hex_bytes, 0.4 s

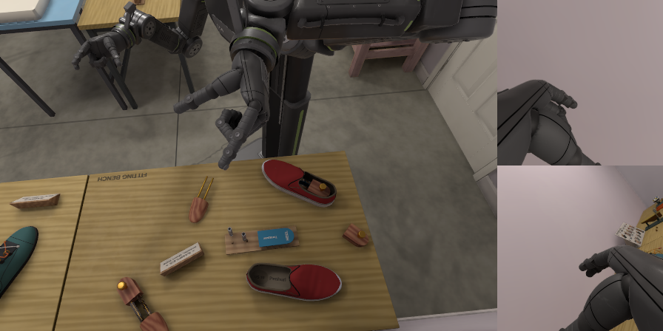R -398 462 568, 17 4 -98, -97 -15 -18, 81, tips 13 -11 103, 20 89 104, 5 90 105, -9 34 58, -18 32 54. L -64 260 193, -78 27 -57, -60 -1 80, 61, tips 13 11 103, 13 -89 104, 5 -36 63, -8 -34 55, -18 -33 51. Base. Camera 918, -3 87 50, 100 4 0

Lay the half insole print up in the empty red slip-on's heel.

8008008008008008000008008008008008008008008008008048057EE7F98027EC75C7F37F68637E074E4F28017DE80B7FB869814800800800800800800800800800800800800
